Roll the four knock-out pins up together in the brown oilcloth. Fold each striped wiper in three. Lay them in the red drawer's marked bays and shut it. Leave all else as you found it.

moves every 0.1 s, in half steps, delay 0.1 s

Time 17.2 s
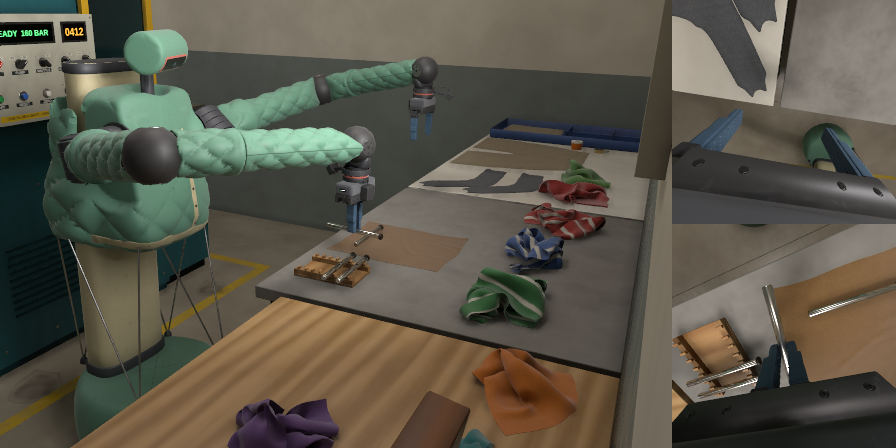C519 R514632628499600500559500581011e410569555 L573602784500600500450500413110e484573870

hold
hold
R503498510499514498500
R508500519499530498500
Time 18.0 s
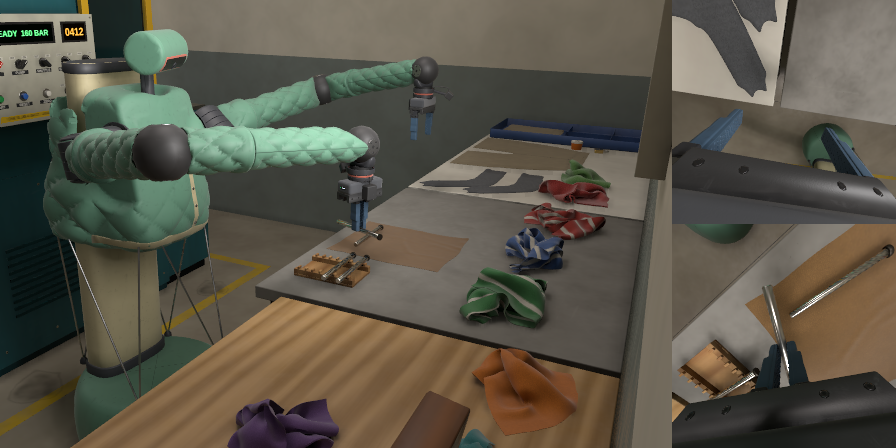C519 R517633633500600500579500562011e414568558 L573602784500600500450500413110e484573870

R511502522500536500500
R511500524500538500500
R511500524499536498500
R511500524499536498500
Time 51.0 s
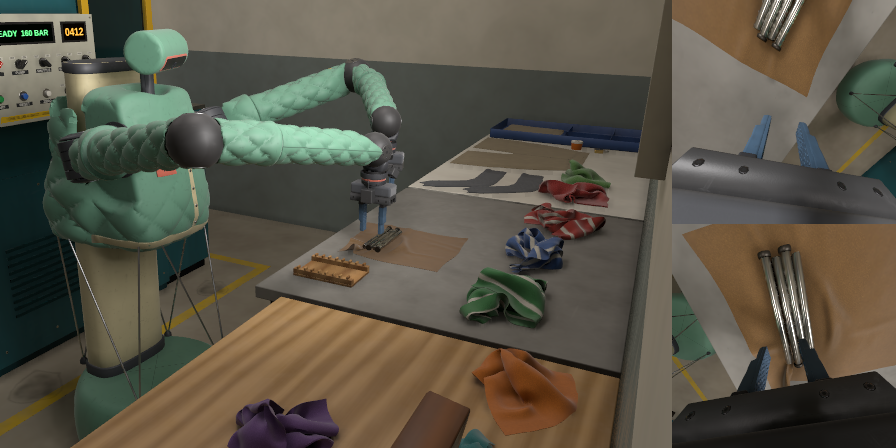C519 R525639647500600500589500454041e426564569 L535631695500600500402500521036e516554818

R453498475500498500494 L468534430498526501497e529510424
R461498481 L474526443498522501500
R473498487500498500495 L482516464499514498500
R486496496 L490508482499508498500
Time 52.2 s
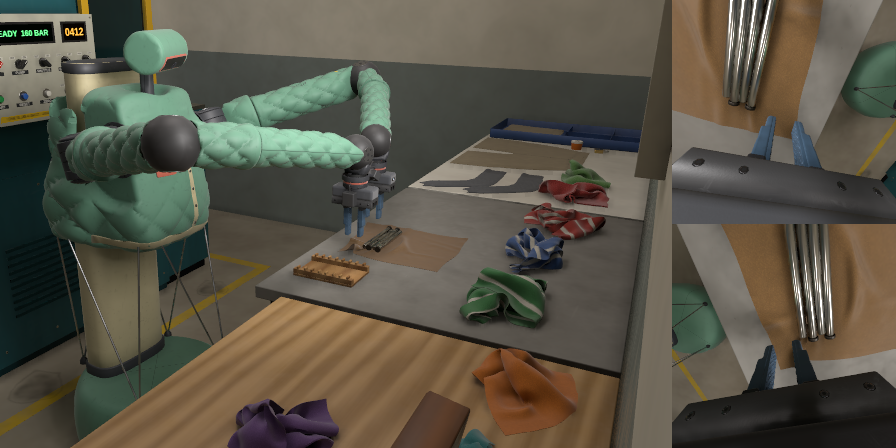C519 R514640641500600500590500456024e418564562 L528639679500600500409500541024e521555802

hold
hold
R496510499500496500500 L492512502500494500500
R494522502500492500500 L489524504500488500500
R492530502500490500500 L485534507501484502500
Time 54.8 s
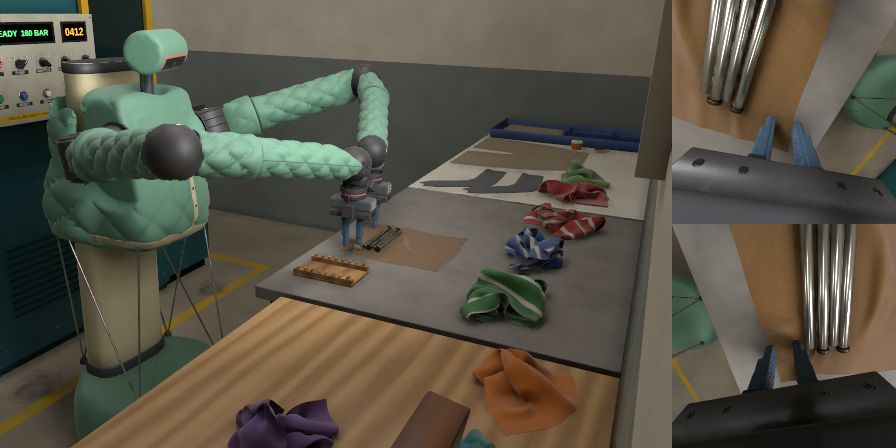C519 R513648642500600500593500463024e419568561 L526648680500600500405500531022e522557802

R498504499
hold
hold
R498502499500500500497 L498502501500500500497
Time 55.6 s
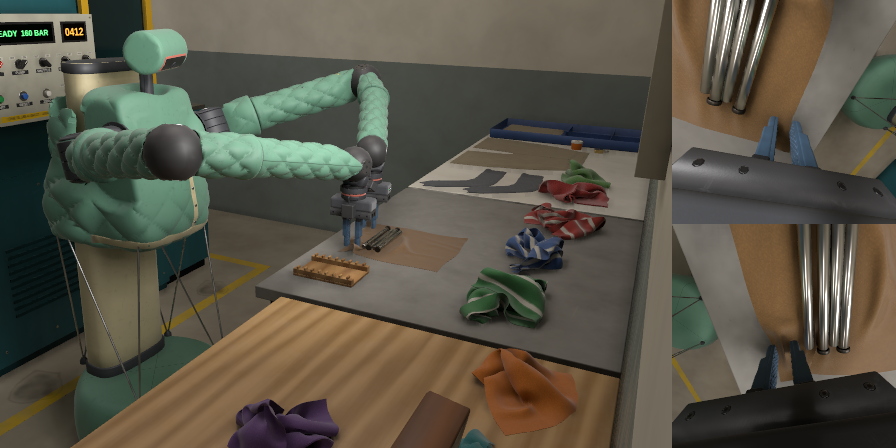C519 R513648642500600500593500463018e419568561 L526648680500600500405500531019e522558802

hold
hold
hold
R498502499500500500496 L498502499502500499496
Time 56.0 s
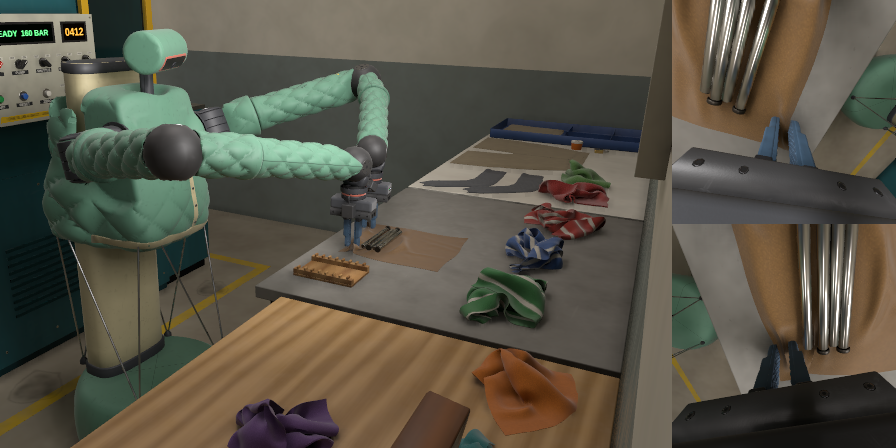C519 R513648642500600500593500463014e419568561 L526648680500600500405500531015e522558802

hold
hold
L498500501
R498502499500500500497 L498500501500500500497
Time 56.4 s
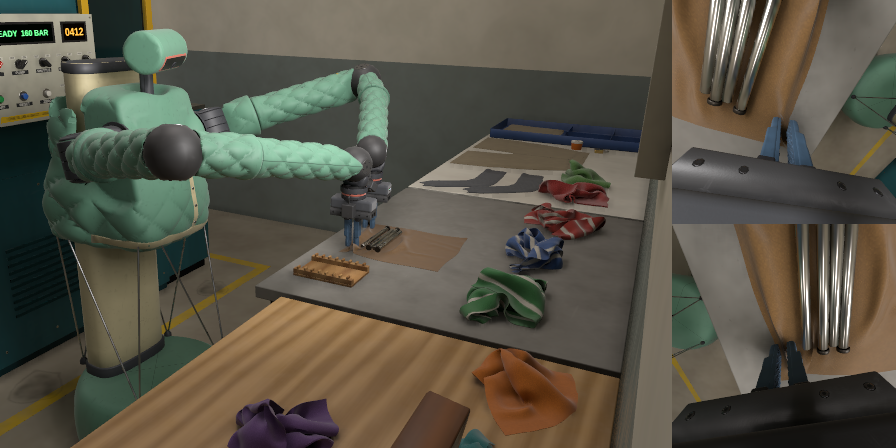C519 R513648642500600500593500463010e419568561 L526648680500600500405500531011e522557802

R498502499499500498506
L498502499
R498502499500500500500
R498502499500500500497 L498502499500500500497
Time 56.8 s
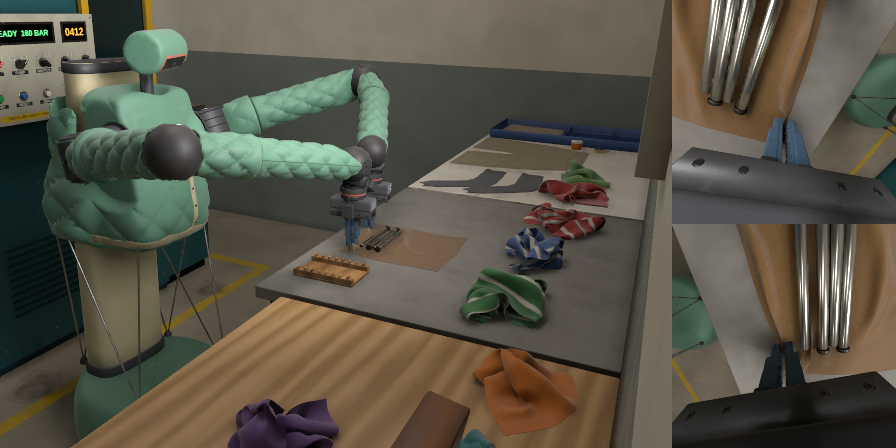C519 R513648642500600500593500463006e419568561 L526648680500600500405500531007e522557802

hold
L498500501500500500505
hold
L498502499
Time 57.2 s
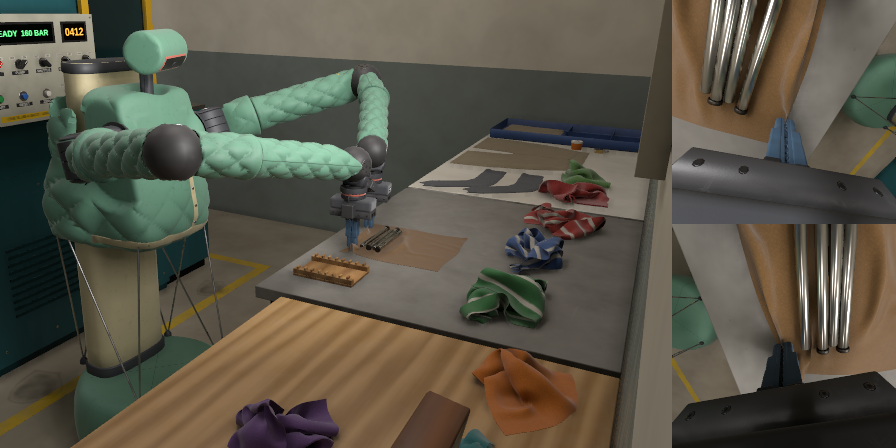C519 R513648642500600500593500463002e419568561 L526648680500600500405500531004e522557802

L498502499500500500495
hold
hold
L496500501
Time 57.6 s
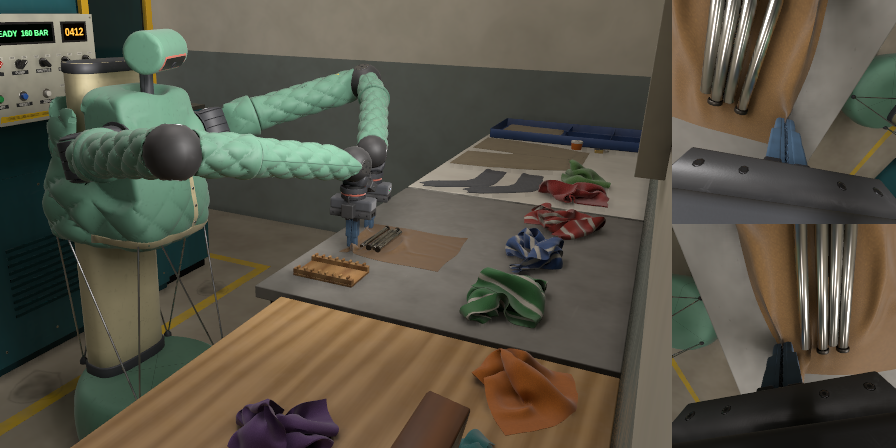C519 R513648642500600500593500463002e419568561 L526648680500600500405500531002e522557802

hold
L498502499
L498502499
hold
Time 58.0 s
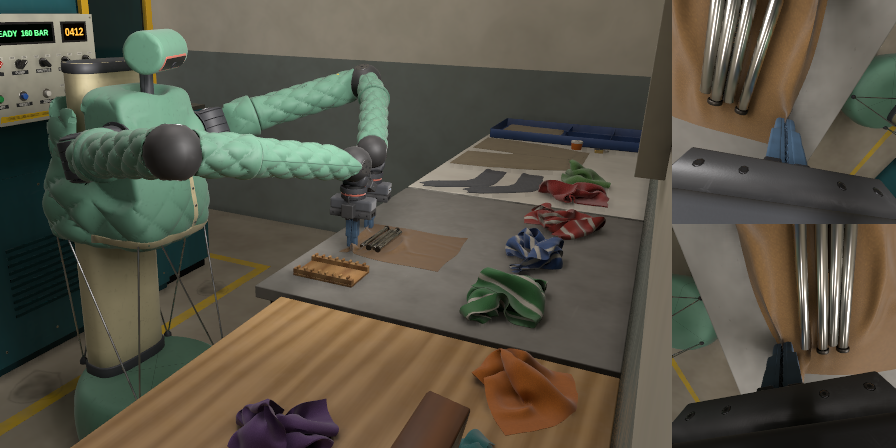C519 R513648642500600500593500463002e419568561 L526648680500600500405500531002e522558802

hold
hold
hold
L498500499
hold
hold
L498502501
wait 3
L498500499
R498504499
hold
R498502499 L496502501
hold
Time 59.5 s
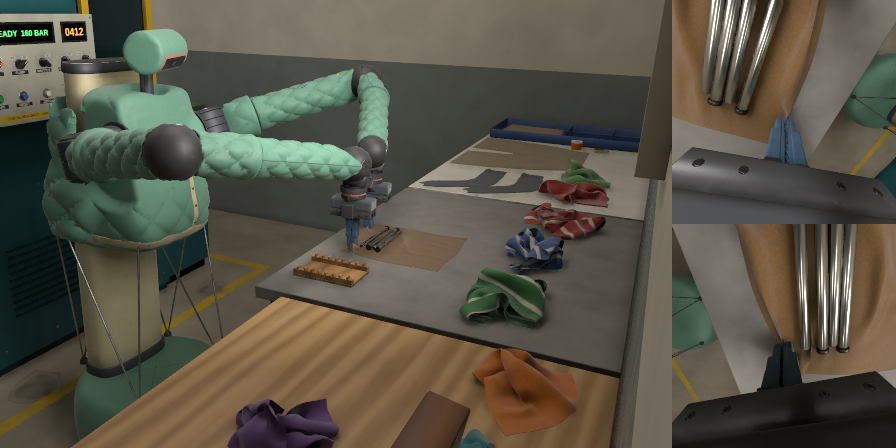C519 R513648642500600500593500463002e419568561 L526648680500600500405500531002e522558802

hold
L498500499
hold
hold
L498502499
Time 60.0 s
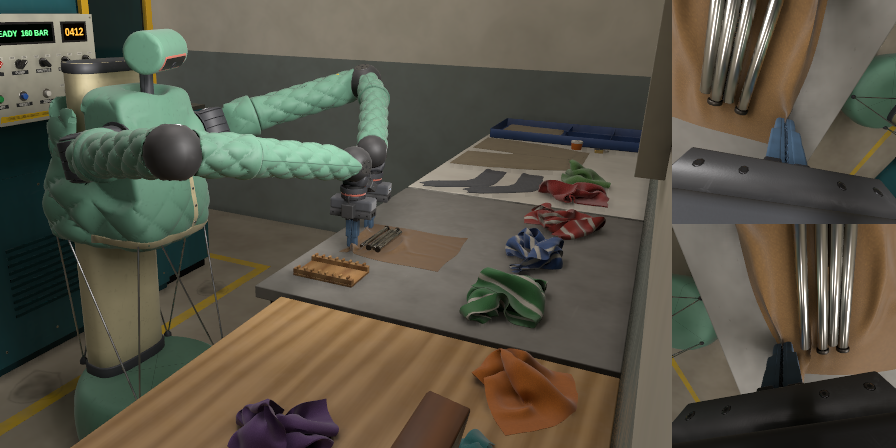C519 R513648642500600500593500463002e419568561 L526648680500600500405500531002e522558802

hold
hold
hold
L498500501
hold
hold
L498502499
hold
hold
L498500499
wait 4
L498502501
hold
L498500499
hold
hold
hold
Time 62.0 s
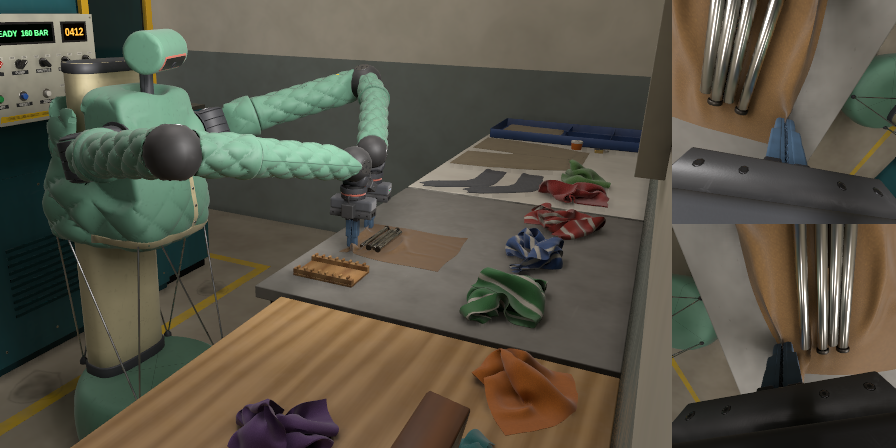C519 R513648642500600500593500463002e419568561 L526648680500600500405500531002e522558802

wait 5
L498502501
hold
hold
hold
R494500502500502500500 L499498498500504500500
R490496503500504500500 L502492499500508500500
R487490506500506500500 L506486498500510500500
R487484506500506500500 L508480498499512498500
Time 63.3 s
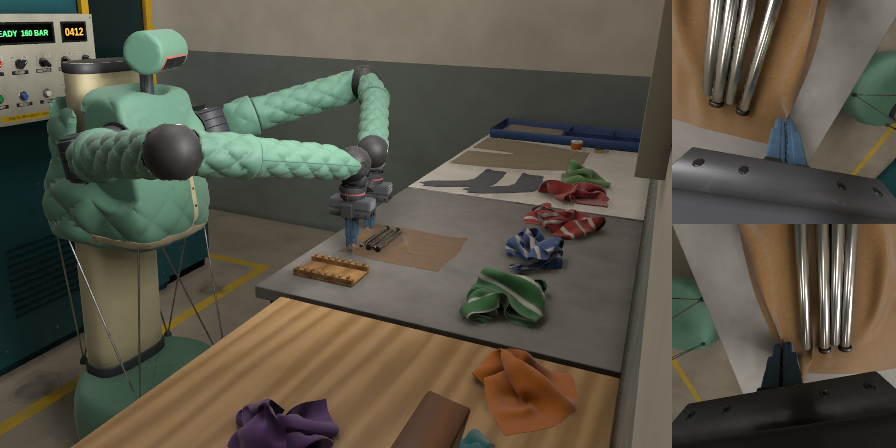C519 R512647642500600500592500460002e418567561 L527647680499600500406499535002e522558802

R489478505501506502500 L506476498500512500500
R492478502501506504500 L506474498501510502500
R496478501502506506500 L508476498502508506500
R499478498504504507500 L506478498502506506500
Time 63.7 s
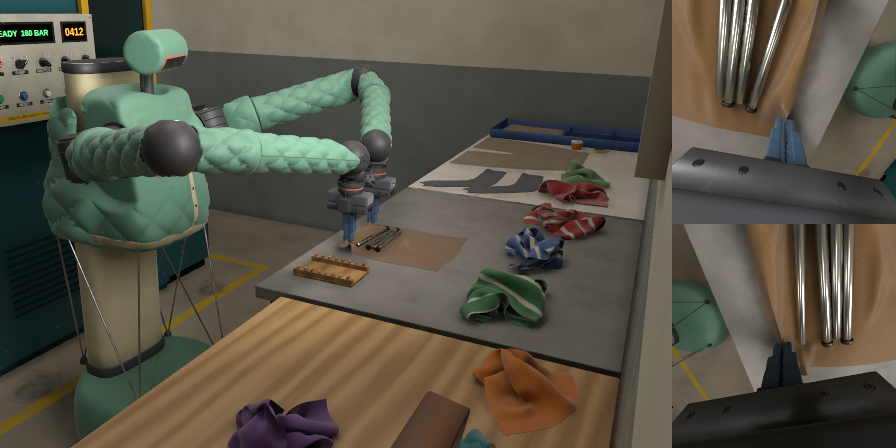C519 R511643643498600501590502457002e418566561 L529642680498600501409498542002e522557802

R501478498504502507500 L505480496504506505500
R501480496504502505500 L507478496504504507500
R503480497504504505500 L507478496504504507500e505498475
R506482494504504507500 L509480495504504507500
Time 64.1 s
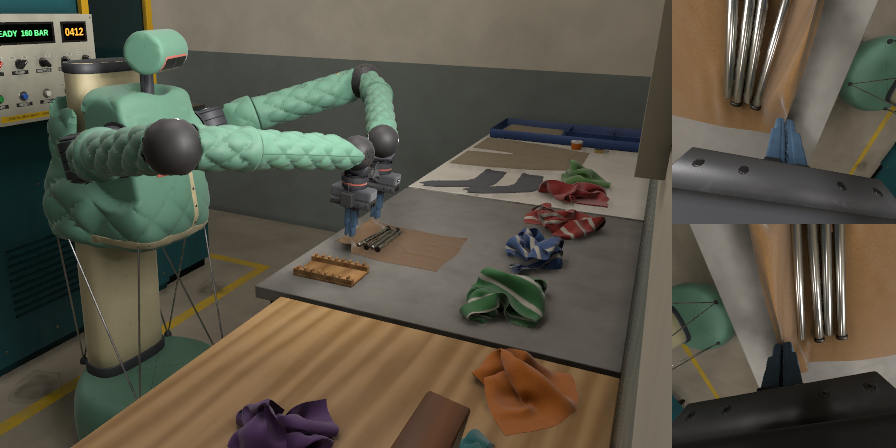C519 R512640643493600504589508455002e418565562 L531639679493600503411492545002e522557801

R506482494503502510500 L508482493504504507500
R508484493503500510500 L510484493505502509500
R509484495505500509500 L511484495505500509500
R510486493505502509500 L513484494505500509500
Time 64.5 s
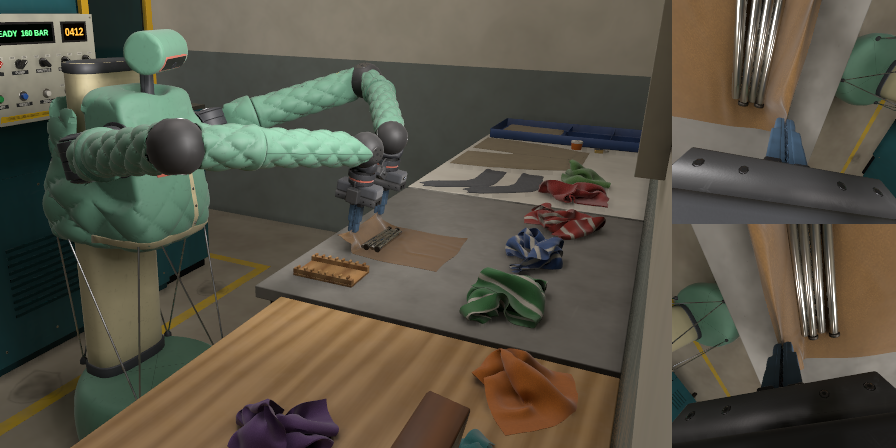C519 R514637641487599507588515454002e420566563 L533636678487599506412486546002e523556797

R510484493505502509500 L510484493505502509500
R510484493505500509500 L512484492505502509500
R510486493505500509500 L512484492505502509500
R510486491505502509500 L512486492505500509500
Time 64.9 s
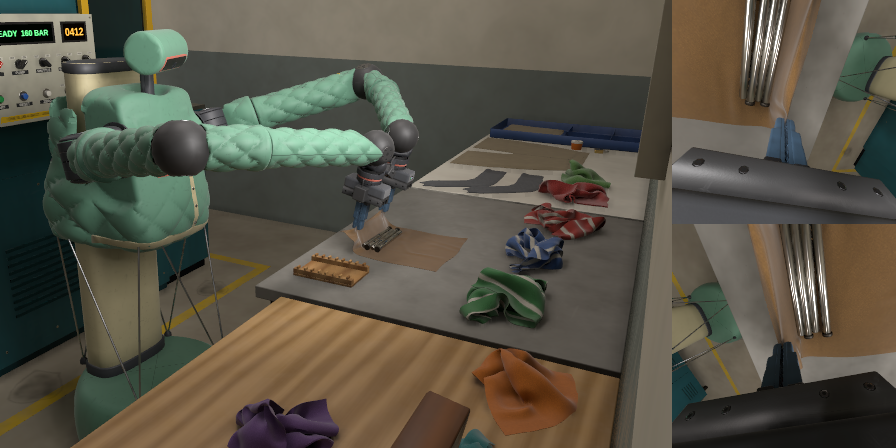C519 R517634640481598510587521455002e422566564 L536633676481598509414479546002e523556795

R508488493 L508488493504500505500
R505490494501500504500 L503492497503500503500e505502475
L500492500
hold
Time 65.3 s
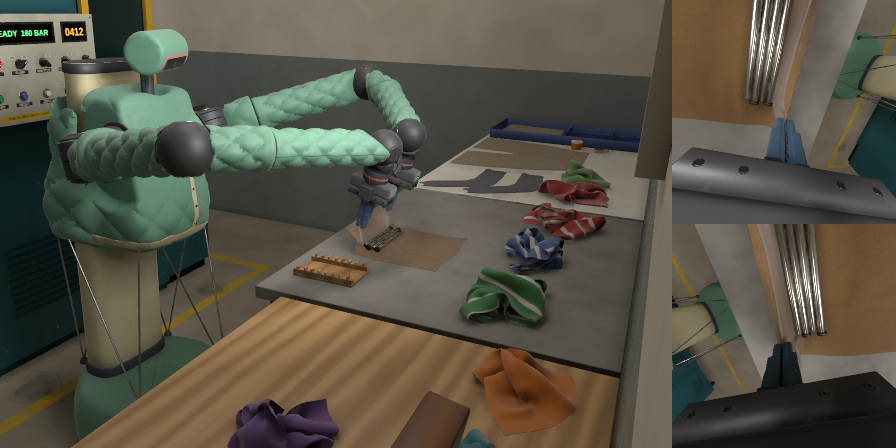C519 R519633639477597512585526454002e424567566 L538632675477597512415474545002e524556791

L498496499
hold
hold
hold
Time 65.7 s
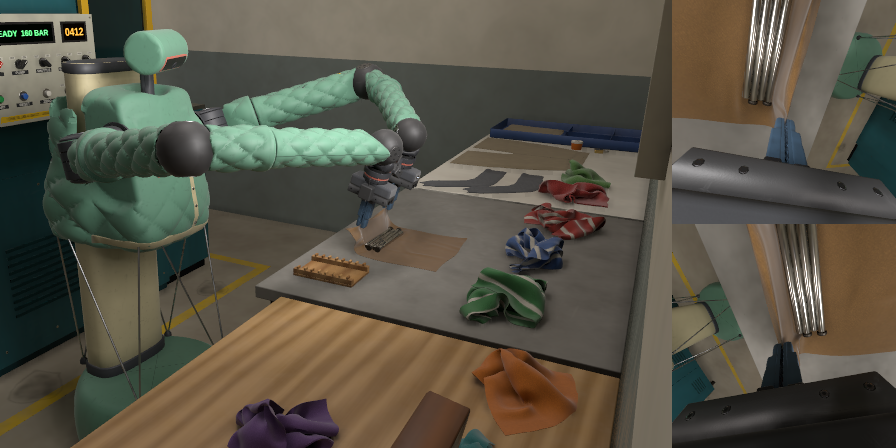C519 R519633639477597512585526454002e424567566 L538632675477597512415474545002e524556791

hold
hold
hold
hold
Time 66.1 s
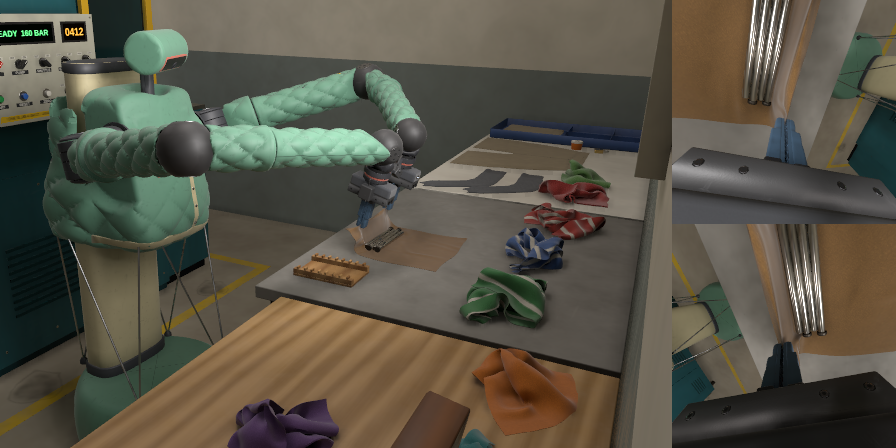C519 R519633639477597512585526454002e424567566 L538632675477597512415475545002e524556791

hold
hold
hold
hold
hold
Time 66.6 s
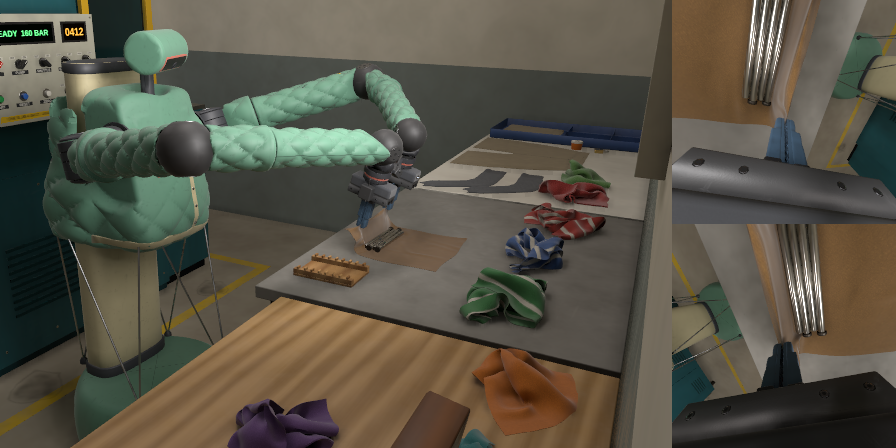C519 R519633639477597512585526454002e424567566 L538632675477597512415475545002e524556791

hold
hold
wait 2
R499496498501500504500 L501496498501500502500
R503494497504500505500 L503494497504500505500
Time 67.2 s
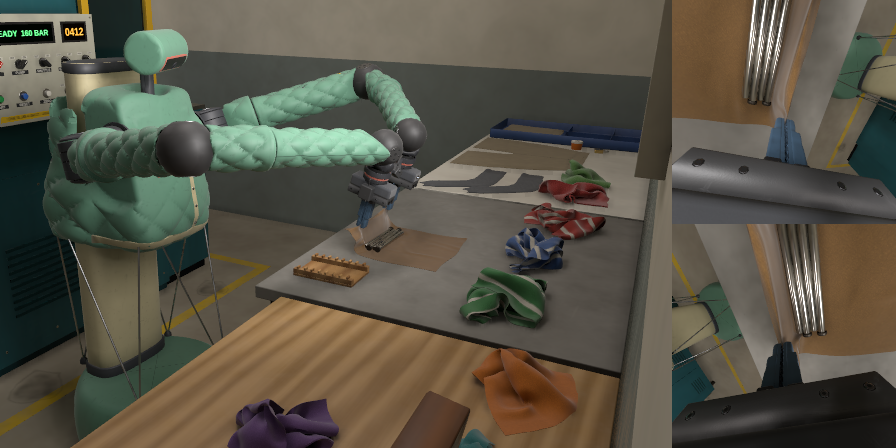C519 R519633639476596512585527454002e424567566 L538632675477597512415474545002e524556791

R507492496504500507500 L507492496505502509500
R508490493505500509500 L508492493505502509500
R508490493505500509500 L510490493505500509500
R510490491505500509500 L510490493505500511500
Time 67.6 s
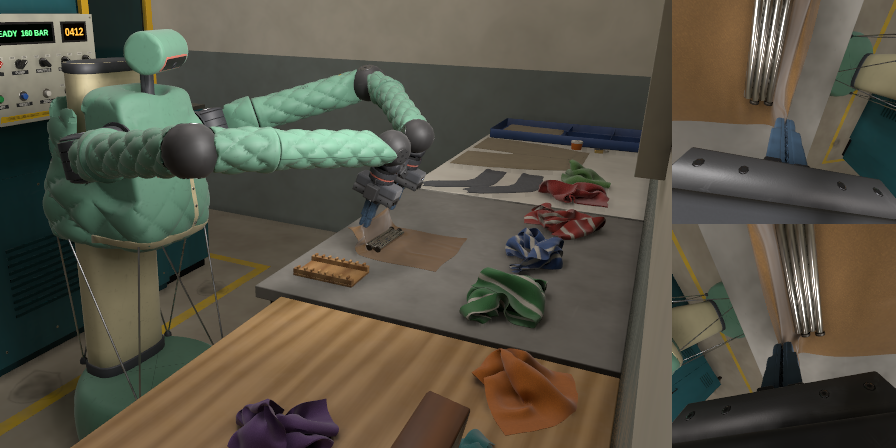C519 R521632638471595515583532455002e426568567 L540631674472595515417468545002e525557788

R510490493505500511500 L510490493505500511500
R510492493505500511500 L510494493505500511500
R510494493505500511500 L510496493507500508500
R510496491505500509500 L510498493507500510500e507512456
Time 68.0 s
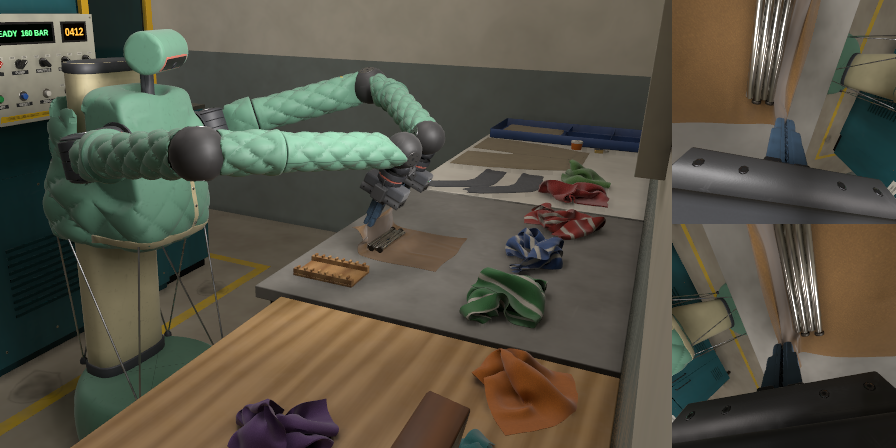C519 R523631637465592519581540457002e429570570 L543630673464592518419460544002e526558784

R510498493505500509500 L510498491505500509500
R510498493505500509500 L510498493505500509500
R509500495505500511500e530512529 L510500493505500509500
R508502493505500509500e527506527 L512502492505500509500
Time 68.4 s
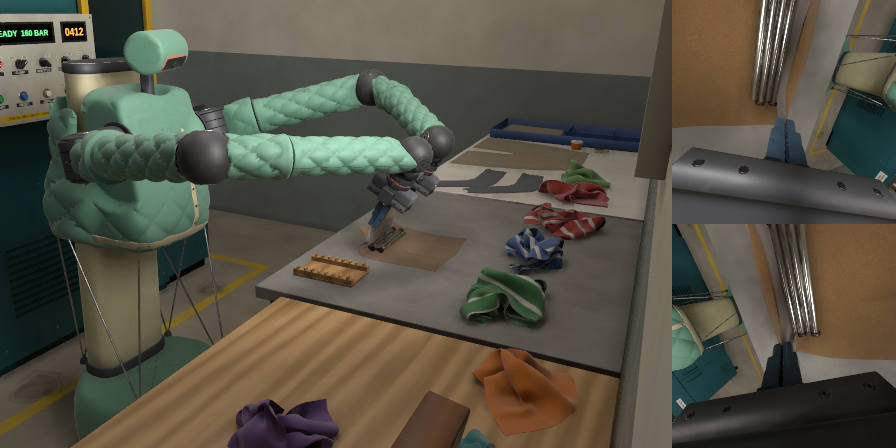C519 R526631635457588523577548459002e433572573 L546630671458588522423452542002e527560777

R510502493505500509500e528502531 L510504493505500509500
R510504493504500507500e528508529 L508504493505500509500
R508502493504500507500e530514529 L508504493505500509500
R508502491504500507500 L508502493504500507500
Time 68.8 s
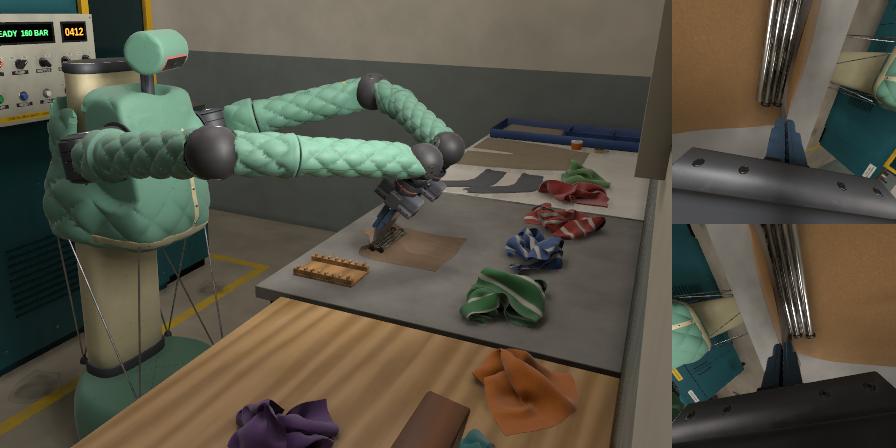C519 R529632634452584526574554460002e436571577 L548632669452584525426446540002e528562772

R506502494504500507500 L507502496504500505500
L505500496503500503500
R499498498501500502500
hold
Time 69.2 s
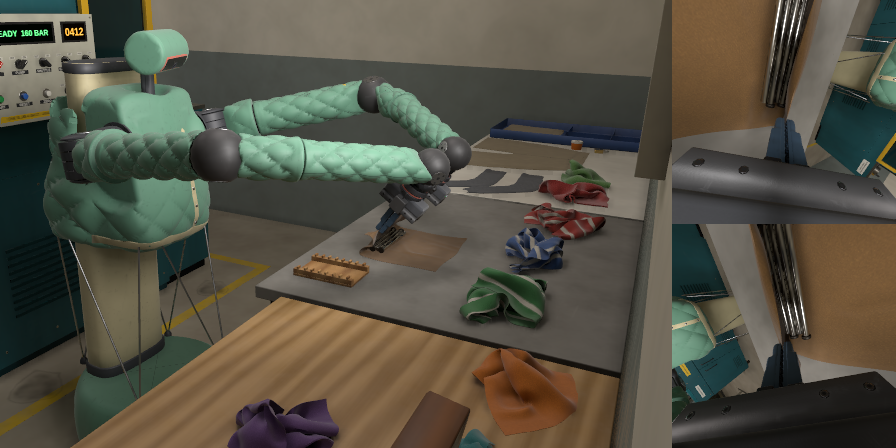C519 R530633633450582527572557461002e437572578 L550633669449582527428443539002e528563770

hold
hold
hold
hold
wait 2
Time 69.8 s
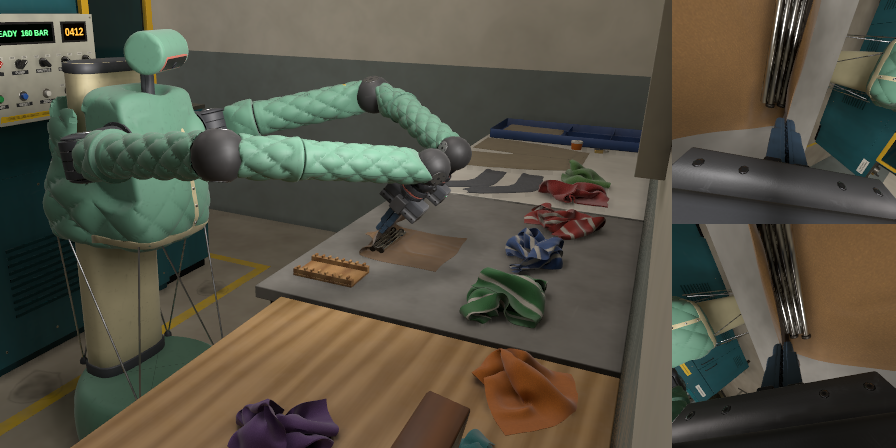C519 R530633633449582527572557461002e437572578 L550632669450582527428443539002e528563769

hold
hold
hold
hold
hold
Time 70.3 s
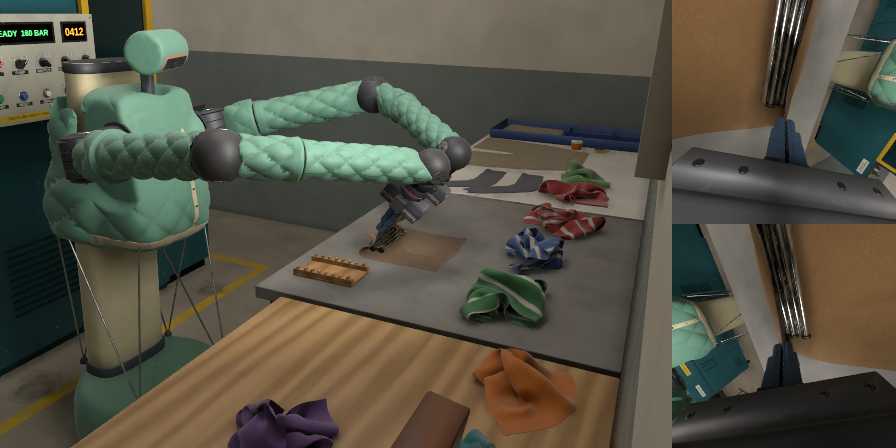C519 R530633633449582527572557461002e437572578 L550632669450582527428443539002e528563769

hold
hold
hold
hold
hold
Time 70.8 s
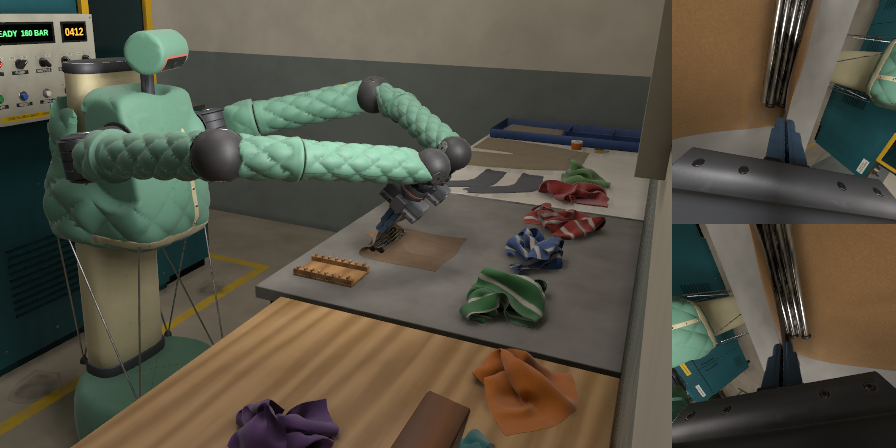C519 R530633633449582527572557461002e437572578 L550632669450582527428443539002e528563769

hold
hold
hold
hold
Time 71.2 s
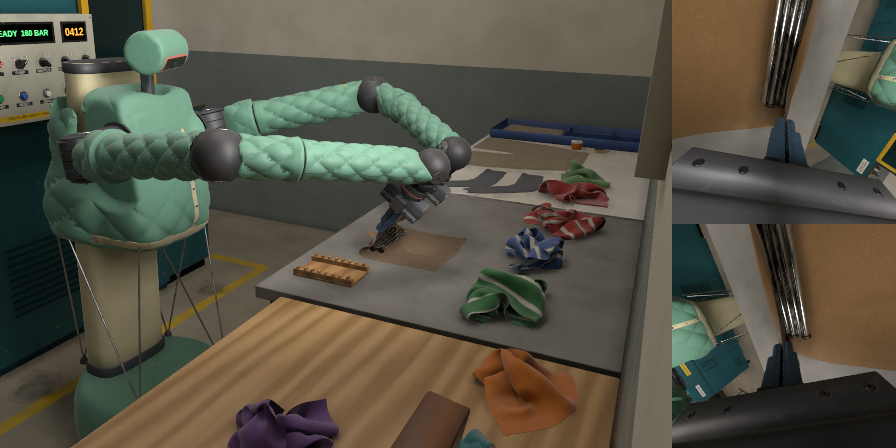C519 R530633633449582527572557461002e437572578 L550632669450582527428443539002e528563769

hold
hold
hold
hold
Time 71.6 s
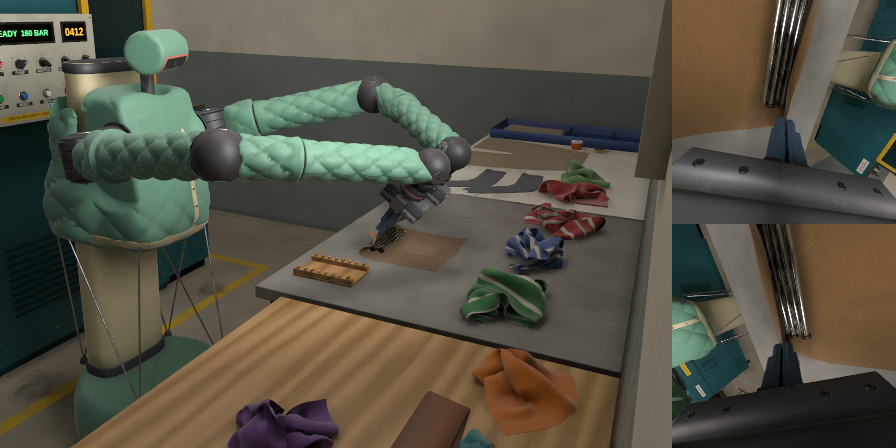C519 R530633633449582527572557461002e437572578 L550632669450582527428443539002e528563769

hold
hold
hold
hold
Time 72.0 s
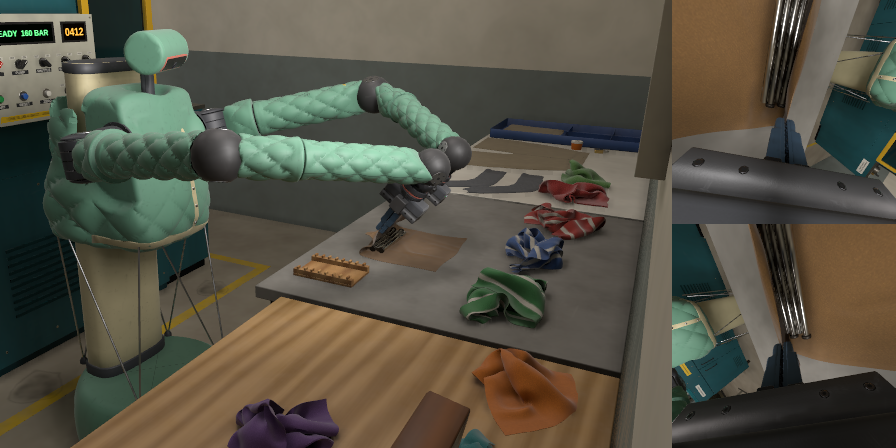C519 R530633633449582527572557461002e437572578 L550632669450582527428443539002e528563769

hold
hold
hold
hold
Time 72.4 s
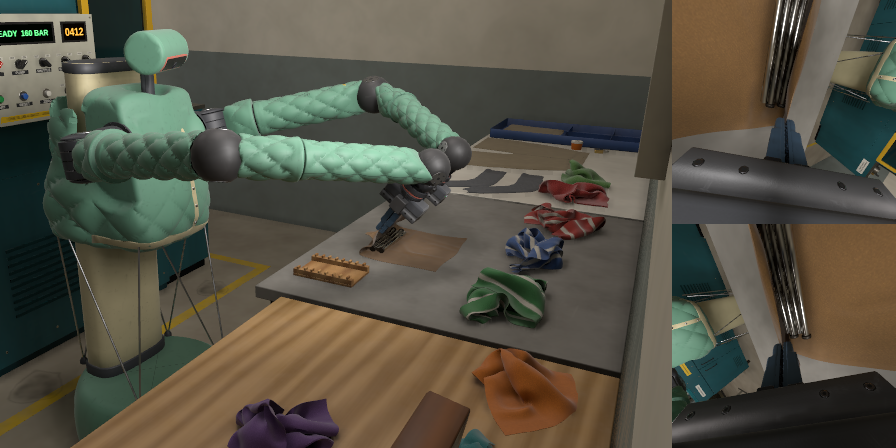C519 R530633633449582527572557461002e437572578 L550632669450582527428443539002e528563769

hold
hold
hold
hold
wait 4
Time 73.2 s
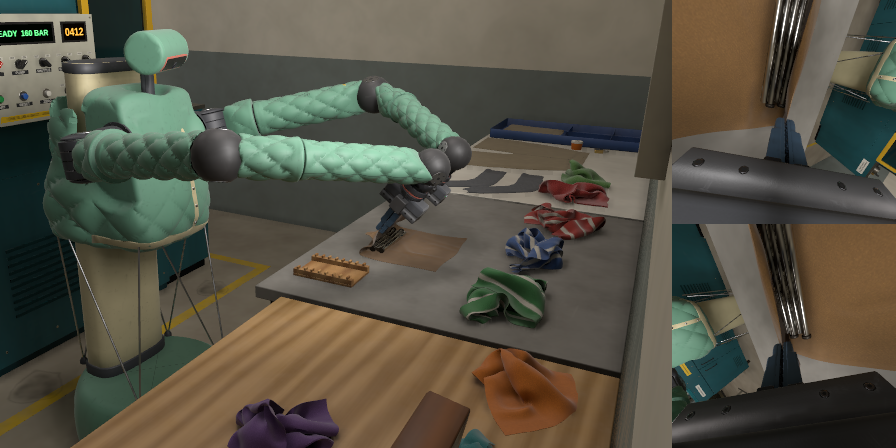C519 R530633633449582527572557461002e437572578 L550632669450582527428443539002e528563769

hold
hold
hold
hold
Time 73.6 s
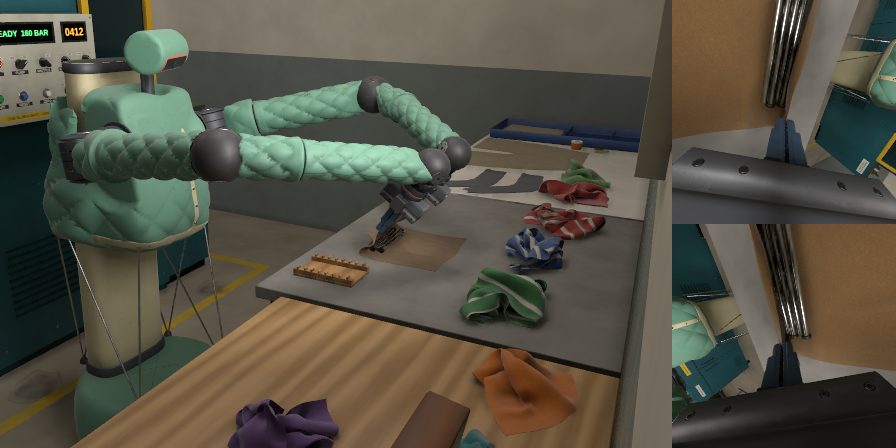C519 R530633633449582527572557461002e437572578 L550632669450582527428443539002e528563769

hold
hold
hold
L498498501501500502500
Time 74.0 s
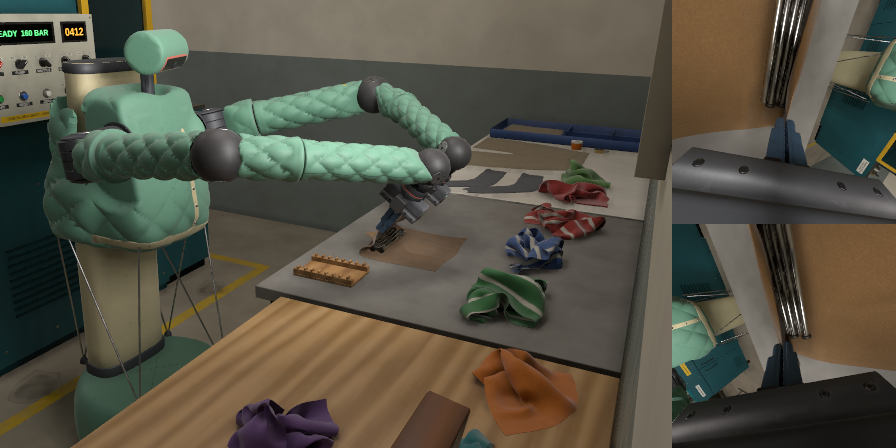C519 R530633633449582527572557461002e437572578 L550632669450582527428443539002e528563769

R499500498501500502500 L499500498
R501502498501500504500e522508525 L501502498503500503500
R503506497502500506500e526506530 L503504497504500505500
R505506494504500505500e528506531 L505508496504500507500
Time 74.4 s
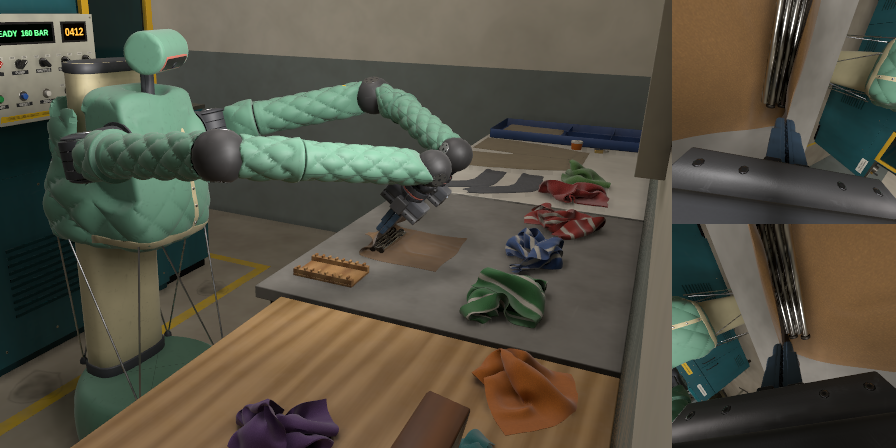C519 R531634632448581528571559462002e439571580 L551633668448581528429441538002e528565767

R506508494504500507500 L505508494504500507500
R506508494504500507500 L505510494504500507500
R505510494504500507500 L505508496504500507500
R505510494504500507500 L505508496504500507500
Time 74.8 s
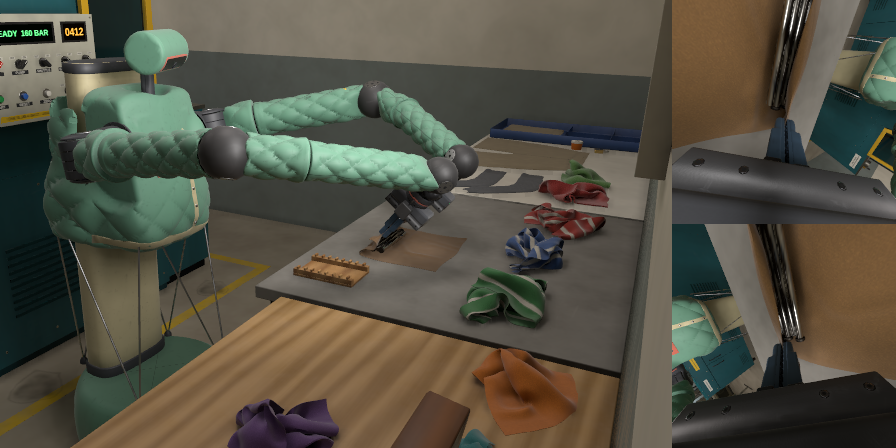C519 R533636631444577530568564463002e441573583 L552636667444577530432436536002e529568764

R505510496502500508500 L505510494504502505500
R503510497502498506500 L503512497504502505500
R503510497503498503500 L503512497
R503512495503500503500 L503510497501500504500e501522464
